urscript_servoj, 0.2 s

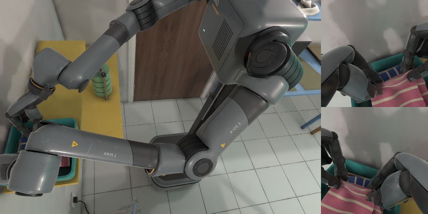R joints 70 1 -58 48 42 -50 71, 708 191 455, -6 45 -89, 100 1 -6, 0, tips 17 36 124, 24 51 125, 6 48 125, -14 43 56. L joints 36 33 -7 77 52 -71 20, 707 268 456, -5 -46 -89, -100 0 6, 0, tips 16 -35 124, 24 -50 125, 6 -48 125, -14 -43 56. Torso joints 941. Base. Camera 456 503 1026, -21 -53 -82, -97 18 14
servoj([1.2293, 0.0204, -1.0178, 0.8330, 0.7346, -0.8722, 1.2461]) # right
rq_move(255) # right
set_thumb([0.017, 0.036, 0.124]) # right
set_index([0.024, 0.051, 0.125]) # right
set_middle([0.006, 0.048, 0.125]) # right
set_ring([-0.014, 0.043, 0.056]) # right
servoj([0.6285, 0.5720, -0.1262, 1.3493, 0.9140, -1.2393, 0.3538]) # left
rq_move(255) # left
set_thumb([0.016, -0.035, 0.124]) # left
set_index([0.024, -0.050, 0.125]) # left
set_middle([0.006, -0.048, 0.125]) # left
set_ring([-0.014, -0.043, 0.056]) # left
set_torso([0.941])
set_base([0.000, 0.000, 0.0000])

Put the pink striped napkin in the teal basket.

servoj([1.2432, -0.0002, -1.0173, 0.7789, 0.7524, -0.8493, 1.2233]) # right
set_thumb([0.021, 0.067, 0.109]) # right
set_index([0.023, 0.033, 0.117]) # right
set_middle([0.006, 0.033, 0.115]) # right
set_ring([-0.013, 0.042, 0.057]) # right
servoj([0.6423, 0.5664, -0.1318, 1.3196, 0.9147, -1.2277, 0.3418]) # left
set_thumb([0.021, -0.067, 0.110]) # left
set_index([0.022, -0.032, 0.117]) # left
set_middle([0.006, -0.034, 0.116]) # left
set_ring([-0.013, -0.042, 0.057]) # left
set_base([0.000, 0.000, -0.0003])
